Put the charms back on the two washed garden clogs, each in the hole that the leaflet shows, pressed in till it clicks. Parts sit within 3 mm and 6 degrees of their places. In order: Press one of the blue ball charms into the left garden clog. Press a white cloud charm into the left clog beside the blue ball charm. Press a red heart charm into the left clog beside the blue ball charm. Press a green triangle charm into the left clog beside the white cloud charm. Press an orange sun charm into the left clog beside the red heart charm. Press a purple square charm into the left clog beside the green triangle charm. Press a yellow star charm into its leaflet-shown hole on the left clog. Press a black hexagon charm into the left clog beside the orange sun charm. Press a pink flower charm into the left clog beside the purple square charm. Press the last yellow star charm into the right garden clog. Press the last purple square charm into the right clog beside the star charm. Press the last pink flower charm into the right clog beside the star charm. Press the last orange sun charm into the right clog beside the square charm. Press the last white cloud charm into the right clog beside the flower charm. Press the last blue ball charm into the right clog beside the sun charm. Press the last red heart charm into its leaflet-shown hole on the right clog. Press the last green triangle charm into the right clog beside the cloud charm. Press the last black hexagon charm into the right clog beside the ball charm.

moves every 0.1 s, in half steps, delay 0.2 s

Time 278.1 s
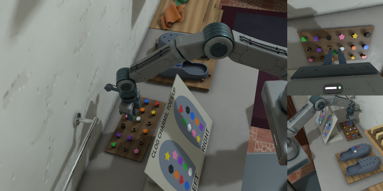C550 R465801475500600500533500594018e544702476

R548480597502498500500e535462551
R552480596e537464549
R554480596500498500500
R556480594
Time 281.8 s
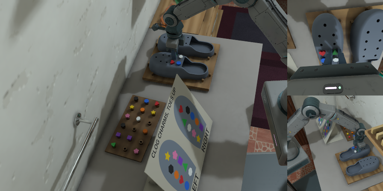C550 R511796549500600500529500596018e572685513

R498502500
R500506498500500500514
hold
hold
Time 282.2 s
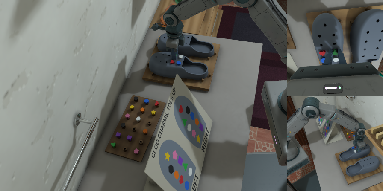C550 R511797549500600500529500596031e572685513

hold
R500498500
R500484500
R497468495
R476468471500500498500
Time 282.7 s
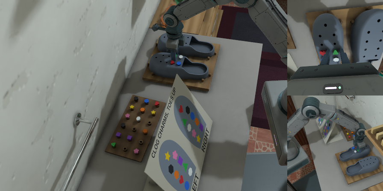C550 R511796549500600500529500596032e572685512

R453482441497502495500
R439498420496502491500
R439504412496502491500
R445508408498502490500
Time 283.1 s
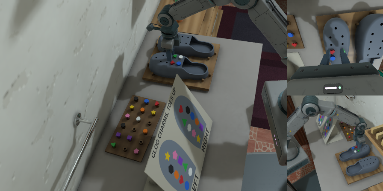C550 R502792539504600498530500595032e568685507

R450514405498502490500
R454518404496502493500e461524468
R460518403496502493500e463526468
R464518402496502493500e464526461
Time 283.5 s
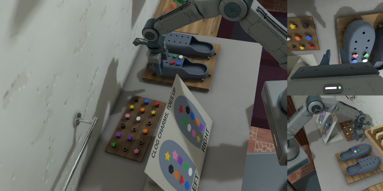C550 R492794519510599496531500595032e559690499

R465520397496502491500e463530458
R469520396498502490500e463530458
R471522398498502492500
R475522397496502493500
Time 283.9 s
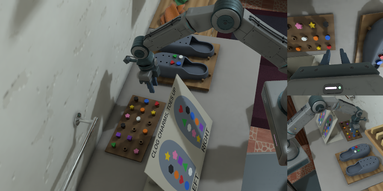C550 R484798498517598494533500594032e551696491

R477522397496502493500
R479522396496500491500
R479522398498500490500
R483518412498502492500
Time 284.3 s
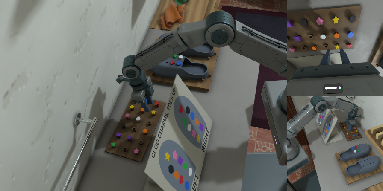C550 R479803476523597491534500594032e544704481

R487514431496502493500
R493508454
R495506470
hold
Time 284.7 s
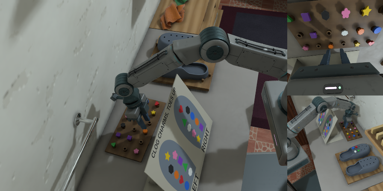C550 R477806461528595490535500594032e540711473

R499500496
hold
R500500500
R500502500
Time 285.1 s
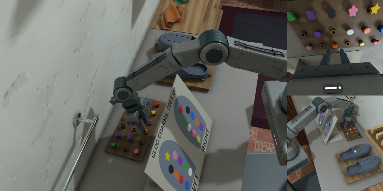C550 R476807459528596489535500594032e540711472

R500518500
R500534500
R500534500
R500522500
hold
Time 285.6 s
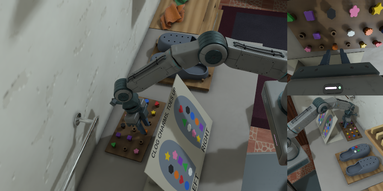C550 R476811459528595489535500594032e538714472

R500504500
hold
R500500500500502500487
hold
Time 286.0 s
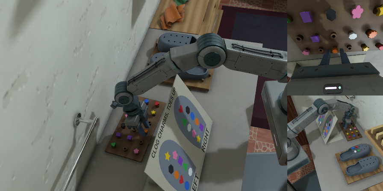C550 R476813459528596489535500594032e538715472

hold
R500500502500500500497
hold
hold
R500486500
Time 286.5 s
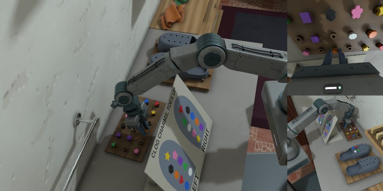C550 R476813459527596489536500593020e538715472

R500464500
R507454519500498500500
R519464555
R527474586
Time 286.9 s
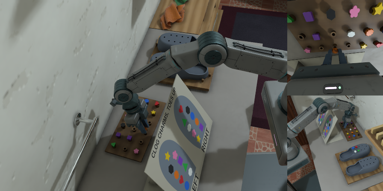C550 R477807460527596489535500594020e540711473

R532476597500498500500
R532476599
R533474601
R531474602500498500500
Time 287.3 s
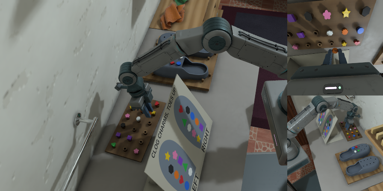C550 R483802479527596490534501594020e545703483

R533474601500496498500
R532476599501496498500
R533476601
R533476601500498500500
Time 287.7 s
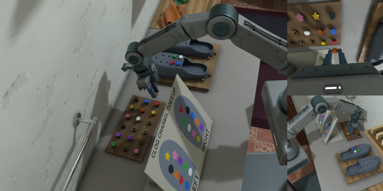C550 R489797500528595490532500595020e550699492

R533476601500498500500
R531476602e526496549
R531476602500498500500
R530480591500498500500
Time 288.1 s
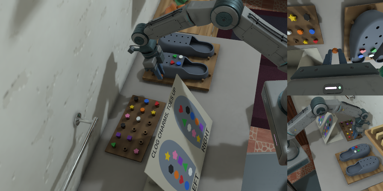C550 R496792522528595491531500595020e555696502

R525484576502498500500
R518490555502498500500
R511496536500498500500
R507500521
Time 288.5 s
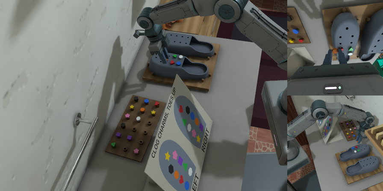C550 R501788538528595491530500595020e559697509

R502500508
hold
hold
hold
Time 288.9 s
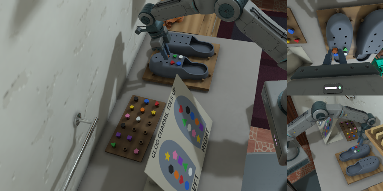C550 R502788541528595491529500596020e559698510

R500520500
R498538500500500500490
R498540500500500500490
R500528500500500500490
R502526500
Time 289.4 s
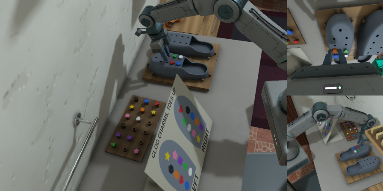C550 R502793541529595491529500596020e558700511

R500532500
R500530500
R500536500
hold
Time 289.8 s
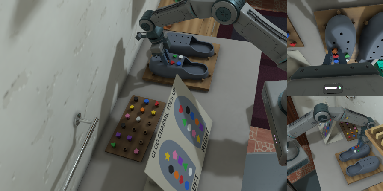C550 R502796541528596491529500596020e557702511

R500530500
R500512500
R500496500
R500492500
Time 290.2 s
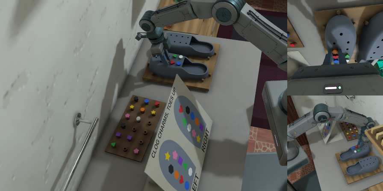C550 R502797541528596491529500596020e557702511

hold
hold
hold
R501502498
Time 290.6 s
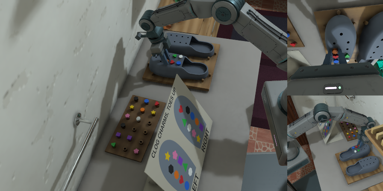C550 R502796541528595491529500596020e557701511

R501504498500500500512
R501504498
hold
hold
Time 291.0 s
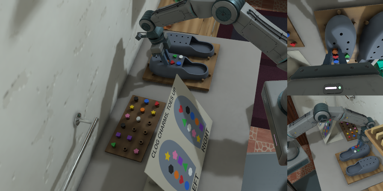C550 R502796541528596491529500596032e557701511

R500498500
R500482500
R497468495
R483474465501500504500
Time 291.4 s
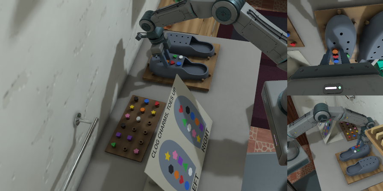C550 R502795541528595491529500596032e557701511

R467492432504500507500
R457504409504502507500
R454510402504502507500
R452512403502502510500
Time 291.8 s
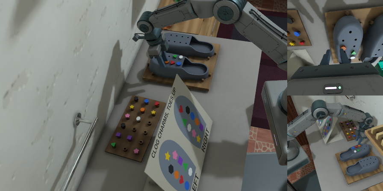C550 R496793529525597493530500595032e556697504

R454514402502502510500
R454516402502502510500
R454520402502502510500
R452520405502502508500
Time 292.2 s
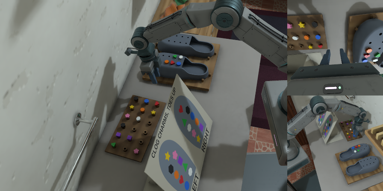C550 R487795508518598494531500595032e552696494

R452518405504502507500
R452520405504502509500
R454520404502502510500
R454520404502502510500
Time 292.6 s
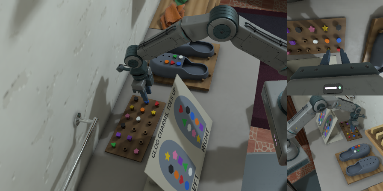C550 R477800488512599497533499595032e547699484

R454520404502502510500e479528454
R454520402502502510500
R455518406502502510500
R460516419502502510500
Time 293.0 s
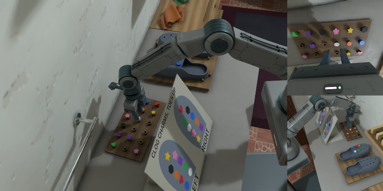C550 R467804467506600499534499594032e543705473

R468514438502502508500
R478508458
R487506472
R493502487500500502500
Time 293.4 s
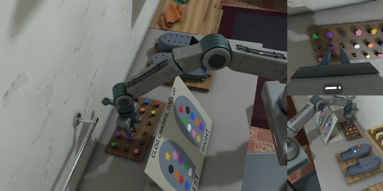C550 R460807453501600500535500594032e540711464

hold
hold
hold
R500520500
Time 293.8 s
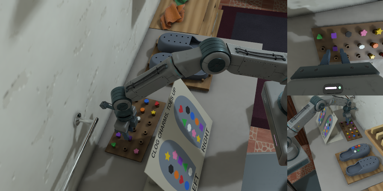C550 R459807452500600500535500594032e539712463

R500536500
R500536500
R500522500
hold
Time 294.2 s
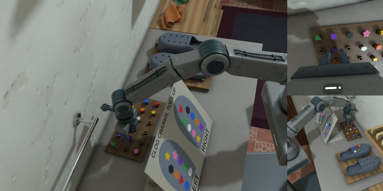C550 R459813452500600500535500594032e538715463

hold
hold
R500500500500500500483
hold
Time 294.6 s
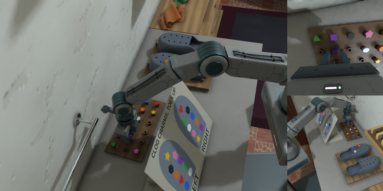C550 R459814452500600500535500594032e538716463

hold
hold
R500488500500500500497
R500466500
R507456521
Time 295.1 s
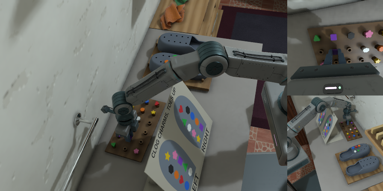C550 R459813452500600500535500594017e538715463

R520466557500498500500
R527476586
R532478599
R536478598500498500500
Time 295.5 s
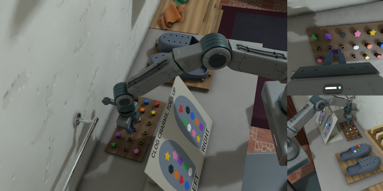C550 R462806462500600500534500594017e541707469

R540478597
R542478599500498498500
R544478598
R544478596500498500500
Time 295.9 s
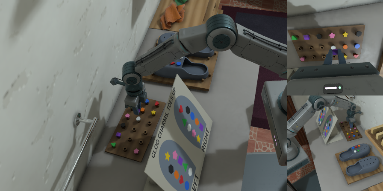C550 R470801482500600500533500594017e547698480

R545478594
R548478595500498500500
R550478595
R550480595
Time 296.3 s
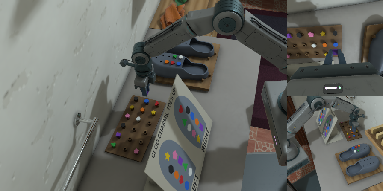C550 R480797503500600500532500595017e555691490

R549480593500498500500e537480549
R549482593e537484549
R550482595501498498500e536486545
R550484595
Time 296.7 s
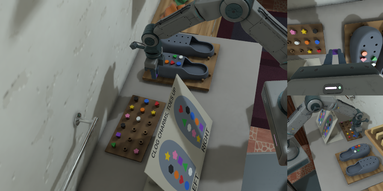C550 R490792523499600500531501595017e563687500

R548486595500498500500
R544490588
R536492574500498500500
R525496554
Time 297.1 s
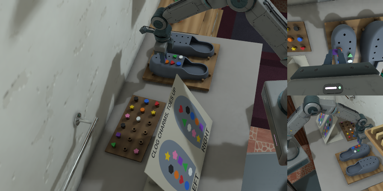C550 R500789542500600500530500595017e569685509

R517500535
R509502520
R504500507
hold
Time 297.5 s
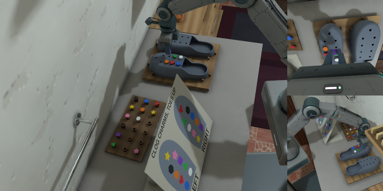C550 R504789551500600500529500596017e571686513

hold
hold
R498518500
R498534500500500500492
R498538500500500500492
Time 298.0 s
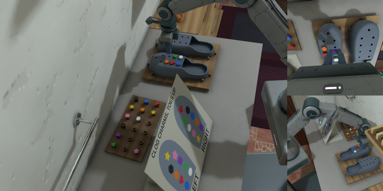C550 R504790551500600500529500596017e571686513

R498528500500500500492
R500528498
R500530500
R500532500
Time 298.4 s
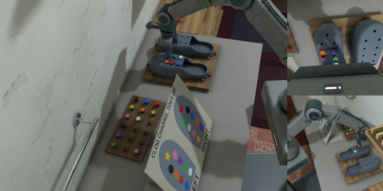C550 R504797551500600500529500596016e569690515

R500536500
hold
R500534500
R500516500
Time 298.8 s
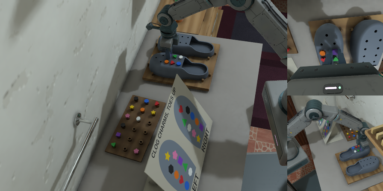C550 R504797551499600500529500596016e568690515

R500498500
R500494500
hold
hold
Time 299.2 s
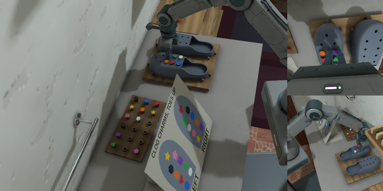C550 R504797551500600500529500596016e569690514

R500496500
hold
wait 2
R502502500
R502504500500498500516
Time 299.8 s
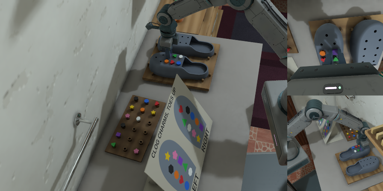C550 R504796551500600500529500596016e569689514

hold
hold
R500500500
hold
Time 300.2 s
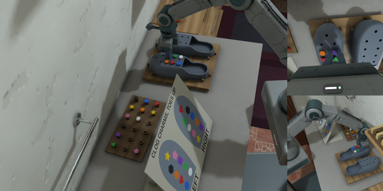C550 R504797551500600500528500596016e569689514

hold
R500498500
R500482500
R497468495
R478468468500502500500
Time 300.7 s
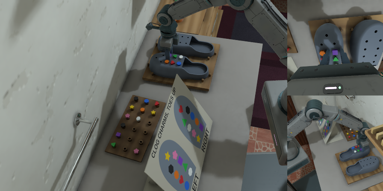C550 R504797551500600500528500596032e569689514

R456482439
R441498420500502500500
R438510416500504500500
R440520416
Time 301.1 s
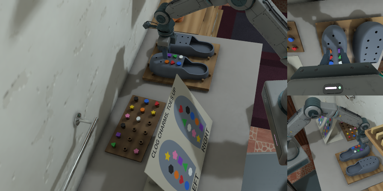C550 R498791543500600500529500596032e566688508

R439524416500502500500
R438526414500502500500
R439528416
R439530416500504500500
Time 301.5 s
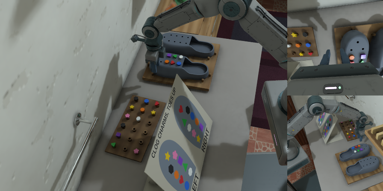C550 R485795525500600500531500595032e557693500

R439530416
R439530416
R441528418499502502500
R448524430499504502500
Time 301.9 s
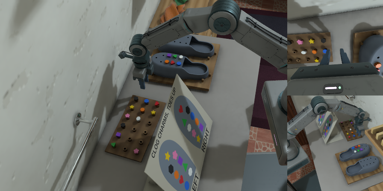C550 R472802507501600500533500594032e548702491

R460518444
R473512463
R482508478500500500500
R491504490
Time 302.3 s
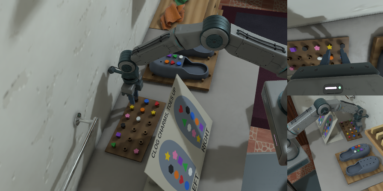C550 R462806493500600500535500594032e542710484

hold
hold
hold
R500518500
